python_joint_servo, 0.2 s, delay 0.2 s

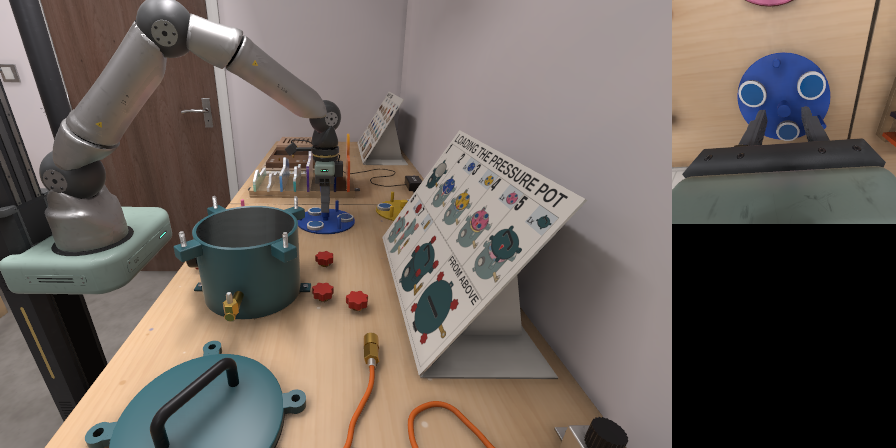R joints 3 37 24 91 -17 55 26, 586 134 53, 0 0 -100, 0 100 0, 50. Torso joints 479. Base. Camera 619 -741 396, 0 91 -42, 100 1 1
arm.servo_j([0.050, 0.650, 0.415, 1.590, -0.301, 0.966, 0.462])
arm.gripper.move(0.050)
torso.move(0.479)
base.move(0.000, 0.000, 0.000)

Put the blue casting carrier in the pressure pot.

arm.servo_j([0.041, 0.682, 0.401, 1.603, -0.314, 0.921, 0.471])
